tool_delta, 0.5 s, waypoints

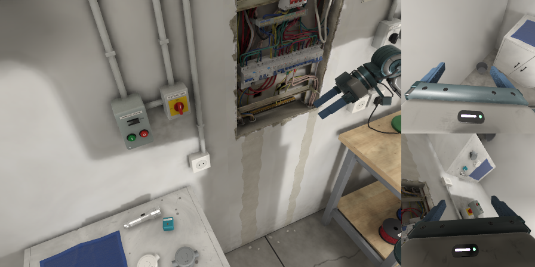R 310 554 671, -77 63 -9, -21 -39 -90, 110. L -264 580 -401, -74 64 18, 43 25 87, 110. Camera 1103, -6 68 73, 100 9 0

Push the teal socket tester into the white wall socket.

R479490561484503516464 L500501502
